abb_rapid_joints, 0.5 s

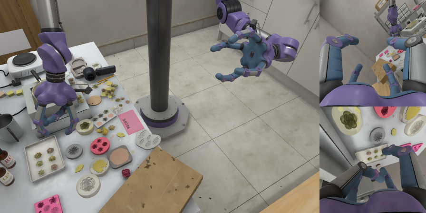R joints -64 148 82 112 -19 79, 666 -574 117, 33 -26 -91, 71 -56 42, 0, tips 0 31 133, 50 0 179, 0 48 179, -50 0 179. L joints 37 4 61 130 -99 38, 726 35 342, 15 -98 12, -99 -15 1, 113, tips 0 66 179, 67 0 179, 0 -67 179, -67 0 179. Camera 1259 -336 765, -66 18 -73, 26 97 0
T_ROB_R: MoveAbsJ [-64.2,148.0,81.6,112.0,-19.2,79.1], vmax, fine, tool0;
T_ROB_R: g_MoveTo 0.0;
T_ROB_R: Set_thumb [0.0,31.0,133.1];
T_ROB_R: Set_index [50.1,0.0,179.1];
T_ROB_R: Set_middle [0.0,47.8,179.2];
T_ROB_R: Set_ring [-50.1,0.0,179.1];
T_ROB_L: MoveAbsJ [36.5,3.7,61.3,129.6,-99.1,37.7], vmax, fine, tool0;
T_ROB_L: g_MoveTo 113.4;
T_ROB_L: Set_thumb [0.0,66.3,179.0];
T_ROB_L: Set_index [66.6,0.0,178.7];
T_ROB_L: Set_middle [0.0,-66.6,178.7];
T_ROB_L: Set_ring [-66.6,0.0,178.7];

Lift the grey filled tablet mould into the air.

T_ROB_R: MoveAbsJ [-64.3,147.9,82.0,108.7,-17.6,82.7], vmax, fine, tool0;
T_ROB_R: Set_thumb [0.0,30.9,133.2];
T_ROB_R: Set_index [49.3,0.0,178.7];
T_ROB_R: Set_middle [0.0,47.7,179.3];
T_ROB_R: Set_ring [-49.3,0.0,178.7];
T_ROB_L: MoveAbsJ [42.2,0.5,53.1,134.2,-104.7,38.5], vmax, fine, tool0;
T_ROB_L: Set_thumb [0.0,66.7,179.2];
T_ROB_L: Set_index [66.1,0.0,178.9];
T_ROB_L: Set_middle [0.0,-66.1,178.9];
T_ROB_L: Set_ring [-66.1,0.0,178.9];
